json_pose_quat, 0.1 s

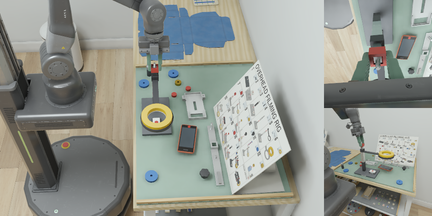R 424 -24 267, 0 -21 -98, 100 0 0, 27. Base. Camera 411 -1125 1285, 2 66 -75, 100 -4 -1
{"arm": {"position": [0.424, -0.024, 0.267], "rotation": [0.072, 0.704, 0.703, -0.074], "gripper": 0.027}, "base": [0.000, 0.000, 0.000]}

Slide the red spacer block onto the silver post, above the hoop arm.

{"arm": {"position": [0.424, -0.023, 0.251], "rotation": [0.071, 0.704, 0.703, -0.073], "gripper": 0.000}}
